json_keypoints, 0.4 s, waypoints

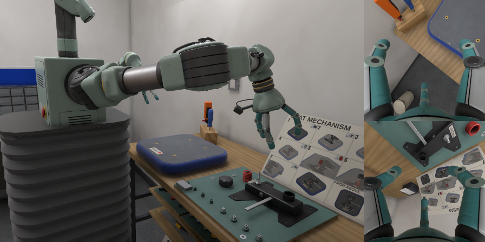R 506 -506 254, 27 -22 -94, 91 38 18, 104, tips 0 -60 147, 52 30 147, -52 30 147. L 535 306 266, 50 -31 -81, -51 -86 1, 142, tips 0 82 147, 71 -41 147, -71 -41 147. Base. Camera -164 -966 479, 55 80 -24, 83 -56 3
{"right": {"points": [473.4, -479.6, 366.3, 449.8, -528.9, 242.9, 562.4, -482.1, 264.8], "thumb": [0.0, -60.0, 146.5], "index": [51.9, 29.9, 146.9], "middle": [-51.9, 29.9, 146.9]}, "left": {"points": [474.8, 342.3, 363.2, 494.1, 235.6, 267.2, 576.0, 375.5, 265.1], "thumb": [0.0, 82.0, 146.6], "index": [71.1, -41.0, 146.5], "middle": [-71.1, -41.0, 146.5]}, "base": [0.0, 0.0, 0.000]}

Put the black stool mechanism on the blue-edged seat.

{"right": {"points": [474.6, -478.5, 366.4, 450.5, -528.0, 243.0, 563.6, -481.1, 264.8], "thumb": [0.0, -60.1, 146.5], "index": [52.2, 30.2, 146.8], "middle": [-52.2, 30.2, 146.8]}, "left": {"points": [475.8, 343.4, 362.5, 495.0, 236.7, 266.6, 576.9, 376.6, 264.2]}, "base": [37.1, 69.6, -0.092]}
